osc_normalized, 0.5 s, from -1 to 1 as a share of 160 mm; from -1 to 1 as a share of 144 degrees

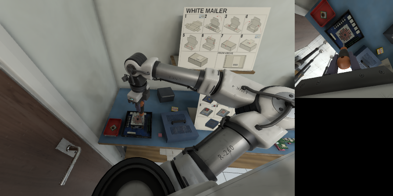R 564 -81 239, 0 -1 -100, 73 -69 1, 31. Base. Head -16 45. Camera 248 -23 620, 68 -20 -71, -28 -96 0

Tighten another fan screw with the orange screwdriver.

[-0.001, -0.023, -0.001, -0.003, -0.007, -0.428, 0.61, 0.000, 0.000, 0.000, 0.000, 0.000]
